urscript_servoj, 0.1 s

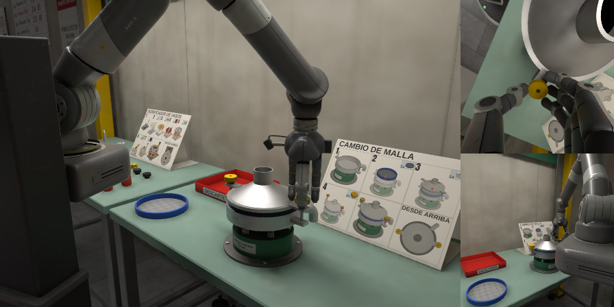R joints 72 38 17 102 -28 50 -69, 344 -475 195, 0 0 -100, 99 14 0, 34, tips 0 -28 176, 30 22 177, 0 29 179, -30 20 177. Torso joints 866. Base. Camera -535 -652 542, 89 38 -25, 39 -92 -2
servoj([1.2639, 0.6579, 0.2961, 1.7763, -0.4897, 0.8673, -1.2012])
rq_move(199)
set_thumb([0.000, -0.028, 0.176])
set_index([0.030, 0.022, 0.177])
set_middle([0.000, 0.029, 0.179])
set_ring([-0.030, 0.020, 0.177])
set_torso([0.866])
set_base([0.000, 0.000, 0.0000])

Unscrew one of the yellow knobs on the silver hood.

servoj([1.3531, 0.6802, 0.4146, 1.7751, -0.6054, 0.8899, -1.6135])
rq_move(223)
set_thumb([0.000, -0.027, 0.175])
set_index([0.030, 0.022, 0.176])
set_middle([0.000, 0.027, 0.178])
set_ring([-0.030, 0.020, 0.176])
set_base([0.000, 0.000, 0.0003])
